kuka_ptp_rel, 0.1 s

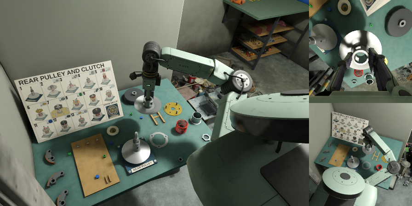R joints 54 114 -69 105 -61 102 2, 650 43 1033, 0 0 -100, 84 -54 0, 43. Torso joints 612. Base. Camera 51 379 1699, 60 -37 -71, -46 -88 7

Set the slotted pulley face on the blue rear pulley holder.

PTP_REL {A1 -0.80, A2 0.84, A3 1.98, A4 1.28, A5 1.64, A6 0.56, A7 4.81}
GRIP(30.9)
SET_torso({t1 -1.2})
